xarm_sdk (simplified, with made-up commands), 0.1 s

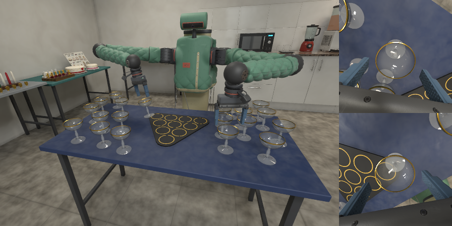R 636 -232 873, 3 21 -98, -52 -83 -20, 102. L 890 292 869, 0 0 -100, 28 -96 0, 102. Base. Camera 1589 241 1220, -87 -27 -42, -28 96 -3
right.set_servo_cartesian([636.1, -231.9, 872.6, -168.7, 5.1, -31.2])
right.set_gripper_position(786)
left.set_servo_cartesian([889.8, 292.3, 869.1, 179.8, -0.1, 16.0])
left.set_gripper_position(788)
base.move(0.0, 0.0, 0.0)

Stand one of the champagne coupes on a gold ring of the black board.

right.set_servo_cartesian([636.1, -230.2, 869.3, -168.8, 5.1, -31.3])
